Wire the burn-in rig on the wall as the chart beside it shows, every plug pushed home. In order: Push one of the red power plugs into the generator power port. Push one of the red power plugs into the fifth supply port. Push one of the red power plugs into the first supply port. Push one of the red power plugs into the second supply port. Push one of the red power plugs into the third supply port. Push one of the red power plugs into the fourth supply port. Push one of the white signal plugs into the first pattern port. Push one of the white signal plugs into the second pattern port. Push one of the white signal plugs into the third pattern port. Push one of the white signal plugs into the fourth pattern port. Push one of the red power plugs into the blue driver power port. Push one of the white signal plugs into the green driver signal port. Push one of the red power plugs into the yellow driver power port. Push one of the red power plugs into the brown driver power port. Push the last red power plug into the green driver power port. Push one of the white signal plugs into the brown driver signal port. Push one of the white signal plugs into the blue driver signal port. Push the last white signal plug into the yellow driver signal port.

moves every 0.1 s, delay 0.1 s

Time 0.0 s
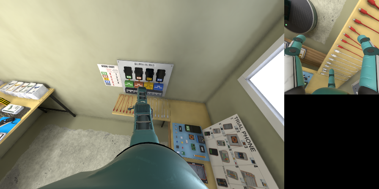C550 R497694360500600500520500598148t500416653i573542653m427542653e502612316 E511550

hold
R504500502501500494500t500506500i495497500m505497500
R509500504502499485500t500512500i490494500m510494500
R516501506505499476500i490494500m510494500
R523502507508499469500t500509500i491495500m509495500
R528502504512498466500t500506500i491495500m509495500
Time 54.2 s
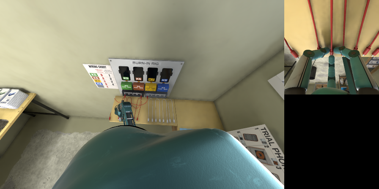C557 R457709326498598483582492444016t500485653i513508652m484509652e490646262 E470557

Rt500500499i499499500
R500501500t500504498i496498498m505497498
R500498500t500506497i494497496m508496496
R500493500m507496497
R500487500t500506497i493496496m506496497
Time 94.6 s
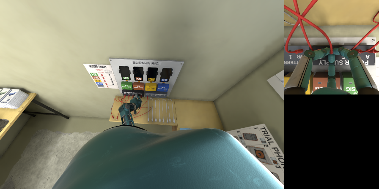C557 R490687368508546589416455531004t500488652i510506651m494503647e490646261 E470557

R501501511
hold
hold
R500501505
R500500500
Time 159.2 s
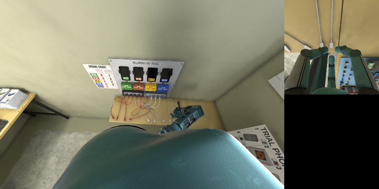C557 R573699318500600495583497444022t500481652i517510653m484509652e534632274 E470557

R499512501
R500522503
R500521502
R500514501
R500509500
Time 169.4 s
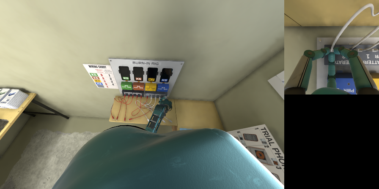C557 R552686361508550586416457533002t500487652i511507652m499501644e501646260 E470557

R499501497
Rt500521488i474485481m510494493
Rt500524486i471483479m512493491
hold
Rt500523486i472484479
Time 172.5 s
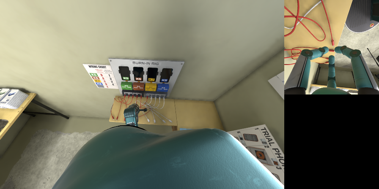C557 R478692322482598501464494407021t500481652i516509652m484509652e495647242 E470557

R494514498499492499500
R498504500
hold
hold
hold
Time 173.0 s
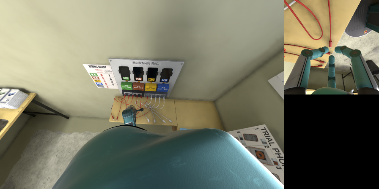C557 R475699321484599496476492403021t500481652i516509652m484509652e495647243 E470557

hold
R501512502500501500500
R501523503500502500500
R500521502
R500514501
R500509501
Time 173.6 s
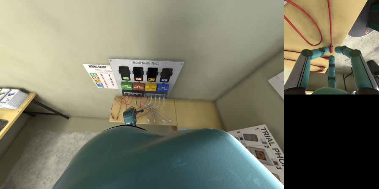C557 R475707322484599496475492404021t500481652i516509652m484509652e495647243 E470557

R500505500
R499504500
R498504499
R499503499
hold
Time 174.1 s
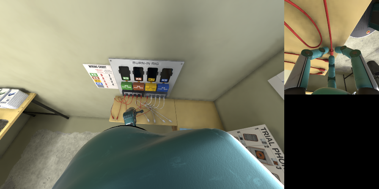C557 R474709322484599496474492404021t500481652i516509652m483510652e495647244 E470557

Rm501499501
hold
Rt500503500i498499500m500500501
Rt500505500i496498500m499500500
Rt500505500
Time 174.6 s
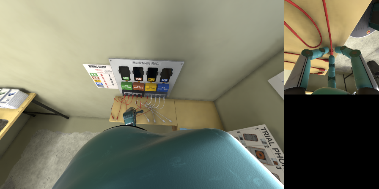C557 R474709322484599496474492404020t500483652i516509652m483510653e495647244 E470557

Rt500505500i496498500
Rt500502500i496497500
Rt500502499i498499499m503499499
Rt500504497i495497496m506496497
hold
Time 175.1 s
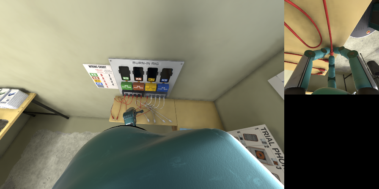C557 R474709322484599496474492404015t500486653i512507653m483510652e495647244 E470557

Rt500504498i495497497m505497498
hold
hold
R500498500t500507497i491495496m508495497
R500493500
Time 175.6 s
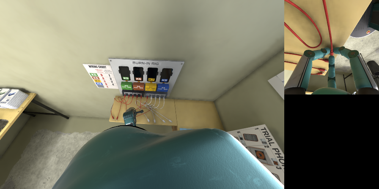C557 R474709322484599496474492404014t500487652i512507652m484509651e495647244 E470557

R500487500i491495495m508495496
R501482500500501500500t500508496i490494494
R505477502501507501500t500509495i489493493m508495496
R510473504502514503500t500510495i488493493
R518469508504521506500
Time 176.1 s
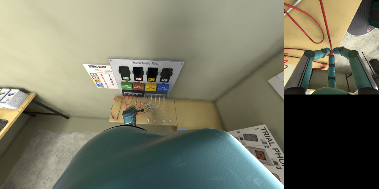C557 R476700323482598499467493406011t500488652i511506651m486508651e495647243 E470557

R526465512506526507500t500510495i488492493m509494495
R532467514507528507500
R535471516507529507500t500512494i486491491m511493493
R538475517507531508500t500513493i484490490m513492492
R539478518508531508500t500514493i483489490m514492492
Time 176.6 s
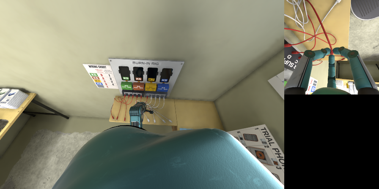C557 R492682331474594522426495433010t500488651i511506651m487508651e494647243 E470557

R541480519510531508500i484489490
R541482519510531509500i484489490
R541483518511531509500
R540483519511531509500i484489490
R540483520511530510500i484489490
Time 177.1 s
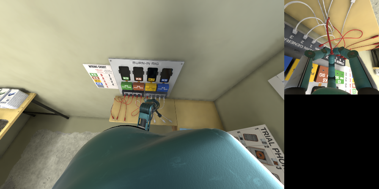C557 R515671341481582554402487485010t500488651i511506651m487508651e494647248 E470557

R539484521512529510500i484489490
R536485522510528510500i484489490
R532487522508526509500i484489490
R524491521505521508500i484489490
R515495517503516507500i484489490
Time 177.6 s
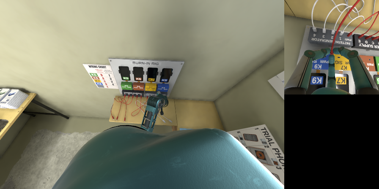C557 R535663354501568573410468531010t500488651i511506651m487508651e498646259 E470557

R507497510501509504500t500511494i487490491m511493493
R502498503500503501500t500509495i490491493m508495495
Ri490491493
Ri490491493
R499500500i490491494
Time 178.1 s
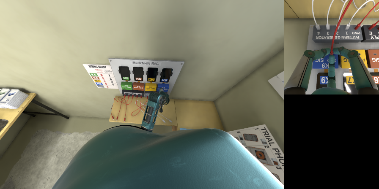C557 R538662357506567574416463540010t500488651i511506651m487508651e501645265 E470557

R499501503i490491494
R500501507500501500500i490491494
R500500508i490491494m508495496
R500500505i490490493
R500500503i490490493
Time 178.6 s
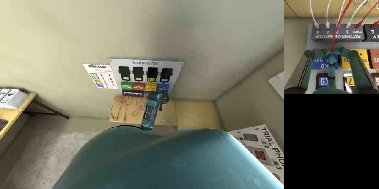C557 R538662360506567574417463541010t500488651i511506651m487508651e501644267 E470557

R500499503i490490493m508495495
Rt501510495i489490493m508494495
R500499502t501510495i489490493m508494495
R500498501503500500500t501511494i488488491m510493494
R500498501508500499500t501513493i486487490m512492493
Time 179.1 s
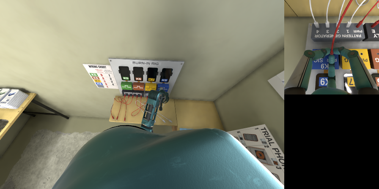C557 R538662361506567574417462541010t500488651i511506651m487507651e501644268 E470557

R500498500513500499500t501514493i485487489m513492492
R500498499516500499500t501513493i485487490m512492492
R500498499512500499500t501513493i486487490m512492492
Rt501513494i487487491m504496498
Rt501510495i490489493m499500501
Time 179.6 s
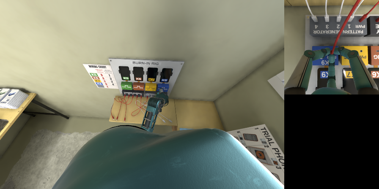C557 R538661361507550586416456533006t500488651i511506651m492505648e498646259 E470557

Rt501511494i490488492m499499500
Rt501512493i488487491m501498499
R500501501503499500500t501518490i481482485m509494494
R500502501507499499500t501522487i477480480m514491491
R500502501507499499500t501522486i476480479m513491491
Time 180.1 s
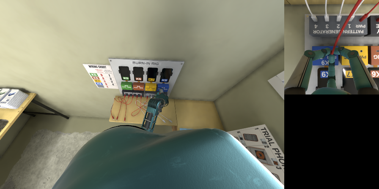C557 R538661360507548588416456531006t500489651i511506651m492505648e498646257 E470557

R500502503t501522486i476480479m513492491
R500501504t501520488i479481482m509493494
R500501506500500500500t501521487i476479479m512492492
Rt501522487i476479479m511492493
R500501505t502522486i476479479m511493493
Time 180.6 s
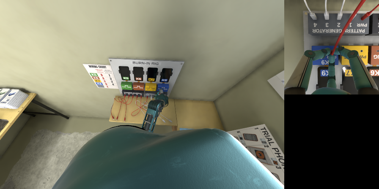C557 R538661362507543590415455528005t500489651i510506651m492505648e497647256 E470557

Rt502521486i476479478m511493493
Rt502521487i476478478m510493494
Rt502521487i476478479m510493494
R500502504502499500500t502521487i477478479m510493494
R500503504505499500500t502521486i477478479m509494494
R500503505505499500500t502521487i477478479m509494495
R500502507503499500500t502521486i477478478m509494495
R500501508t502521487i477478479m508494496
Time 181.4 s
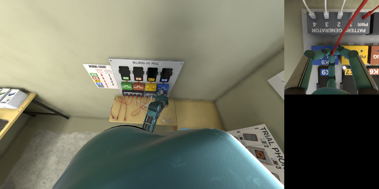C557 R538661362506538592415454524005t500489651i510506651m492505648e497647254 E470557

R500501510t502521487i478478479m508495496
R500501511t502521487i478478480m508495496
R500501512t502521487i478478480m507495496
R500501512t502521487i478478480m507495496
R500501510t500520488i475486482m519489486
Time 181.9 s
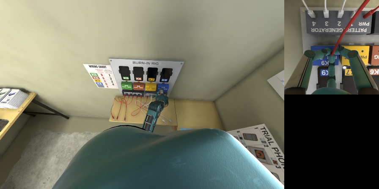C557 R539662364505537593415453524005t500489651i510506650m492505648e497647255 E470557

R500501511
hold
R500502511
hold
hold
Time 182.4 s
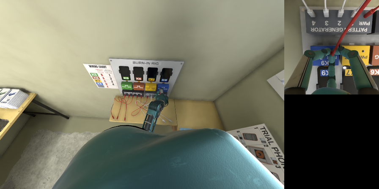C557 R539661364505537593415453524005t500489651i510506650m492504648e497647256 E470557

R500501505
R499500500
R499500498
R499500496
hold
Rt500518489i477487483m515491489
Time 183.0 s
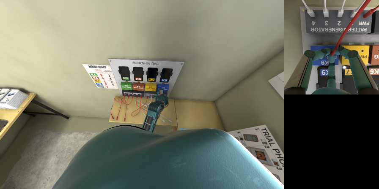C557 R538661361505537593415453524005t500489651i510506651m493504648e496647252 E470557

Rt500520488i475485481m517490487
hold
Rt500516491i480488487m513492491
R500500498t500505497i493496496m505497497
R500500499t500499500i501500500m499500500
R499500500t500499500m499501500
R499500499t500499500i501501500m498501500
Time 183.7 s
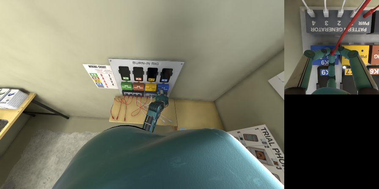C557 R538661362505537593415453523006t500487651i511507651m492504648e497647253 E470557

R499499494t500498499i502501499m498501500
R499497487m498501500
R499490480m499500500
R498485476t500498500i502501500m498501501
R499489484t500497501i502501501m496502503
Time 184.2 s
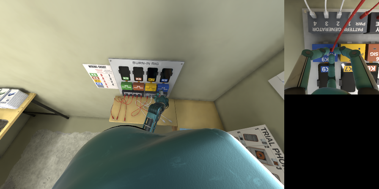C557 R538659357505537593415453524012t500485651i514508651m490506648e495647249 E470557

R500496495i502501502m495503504
Rt500498501m495503503
Ri501501501
Rt500499501
hold
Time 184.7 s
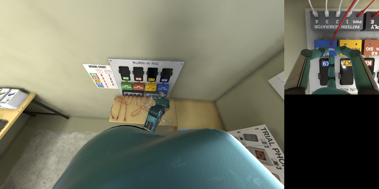C557 R538656353505538593415453524020t500482652i516509652m485509652e494647246 E470557

R500500500m499501500
R500501500e499496499
Re499490497
Re498486496
Re498484496
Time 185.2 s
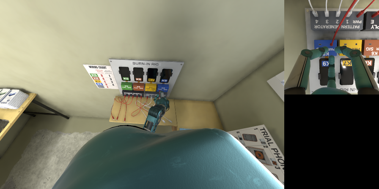C557 R538658353505537593415453524022t500481653i516509652m483510652e494647246 E470557

Re498483496
Re498482496
R500500500e499484497
Re499487498
Re500490499
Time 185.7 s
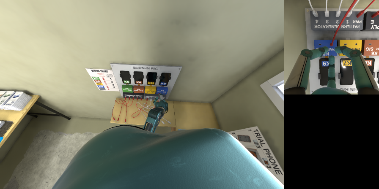C557 R538667353505537593415453524022t500481653i516509652m483510652e493647244 E470557

hold
R500499500
hold
hold
R500499499
R500497494
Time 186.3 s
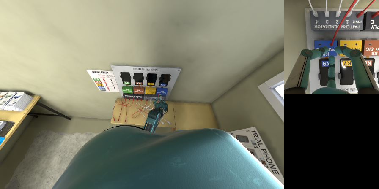C557 R538670353505537593415453524022t500481653i516509652m483510652e493647244 E470557

R499496489500501501500
R497497487501505507500
R495498486503511515500
R493501485503517522500
R491505483502520527500
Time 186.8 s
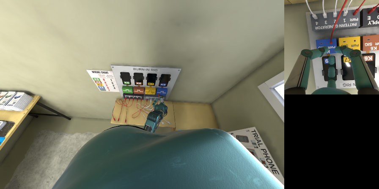C557 R537668347509536593423443529022t500481653i516509652m483510652e491647239 E470557

R489508484501522529500
R489510484500523528500
R489512486499523528500
R490514487498524528500
R490514489497524527500
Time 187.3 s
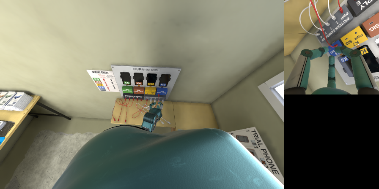C557 R531673338527544586479416550022t500481653i516509652m483510652e491646236 E470557

R489514490496524527500
R489515490495525527500
R489515490495525526500
R489516489493525526500
R489517489492525526500
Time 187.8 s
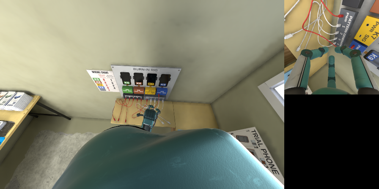C557 R525682331536566566546426549022t500481653i516509652m483510652e492647241 E470557

R490519488490525524500
R490522488488525523500
R490526489486526523500
R491529490484525522500
R493533491482522519500
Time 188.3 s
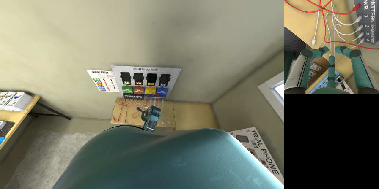C557 R519694324525591534591466524022t500481653i516510652m483510652e495647249 E470557

R495534493481519516500
R497530495483514512500
R498524497486510508500
R498513499492505505500
R499503500
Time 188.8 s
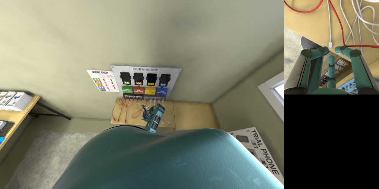C557 R516711320504600498600496498022t500481653i516510652m483510652e502645262 E470557

R500500499500500500500
hold
hold
R500512502
R500522503500499500500
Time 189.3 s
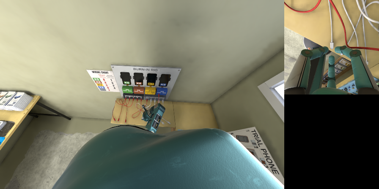C557 R515712320502600496600497497022t500481653i516510652m483510652e502645263 E470557

R500521502
R500514501
R500508500
R500505500
R500504499
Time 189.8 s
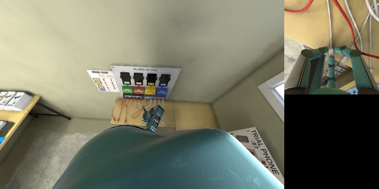C557 R515721320502600495600497498022t500481653i516510652m483510652e504645266 E470557

R501503498
R501502498m500500501
hold
hold
hold
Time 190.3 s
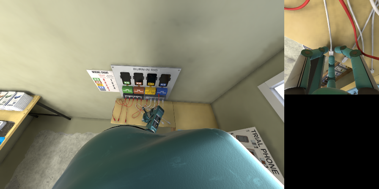C557 R516723320503600496600497498022t500481653i516510652m483510652e504644266 E470557

hold
Rt500505500i496498500
R499501501499500499500
Rt500505500i496497500
R500501500t500500499i495497500
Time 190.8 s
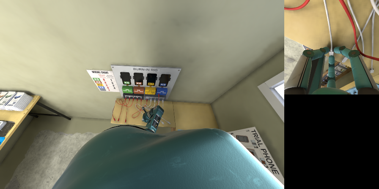C557 R516723320503600495600496498018t500484653i514508653m483510653e504644266 E470557

Rt500504498i496498498m504498498
Rt500506497i494496496m507496497
R500501500t500508498i493496496m508496497
R500498500t500508497i492495495m509495496
R500494500t500509496i491495495m510494496
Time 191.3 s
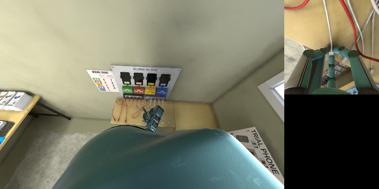C557 R516723320503600494600496498014t500485653i513507652m485509652e504644266 E470557

R500488500i490494495m509495496
R499483501t500510495i489493494m510494495
R497477503504494497500t500511495i488493493m511494494
R493473505509486492500i487492492m512493493
R487469509513478488500t500512494i486492492
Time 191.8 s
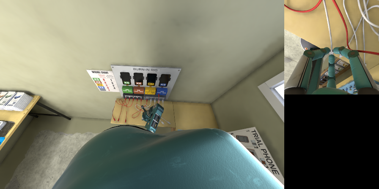C557 R515713321507600499600493505013t500486652i512507652m487508652e502645263 E470557

R482466514515473485500t500513493i485491491m514492492
R479468517515470482500t500514493i484491490m515492491
R477474519513468481500t500515493i483490490m516491491
R477479520510468481500t500515492i482489489m516491490
R477482521509468481500
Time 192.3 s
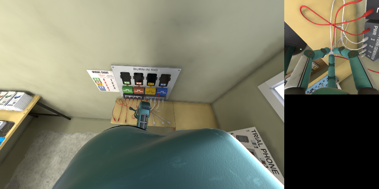C557 R505697331529589535576457548012t500486652i512507652m487507652e495647254 E470557

R477484521507468481500
R477485520505468480500
R477486519504467480500
R477486519503467479500
R477486519502468479500
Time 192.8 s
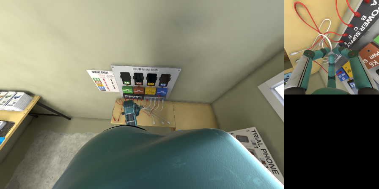C557 R493688343528573563514432572012t500486652i512507652m487507652e493647255 E470557

R476485520501468479500
R476484522500468478500
R477484523499469478500
R480486523498471479500
R483488523498473479500
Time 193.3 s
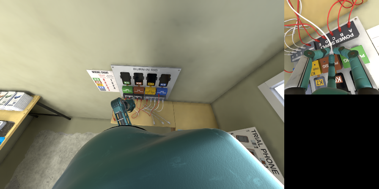C557 R479679355514564576445441559012t500486652i512507652m487507652e488646262 E470557

R487491520498478482500
R492495516498484486500
R496497510499490491500
Rt500512494i486492492m512493492
Rt500511495i487493493m511494493
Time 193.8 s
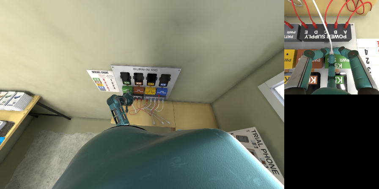C557 R474675364506564576416462539012t500486652i512507652m487507652e484644268 E470557

hold
hold
R500501503
R501502505
R501502505
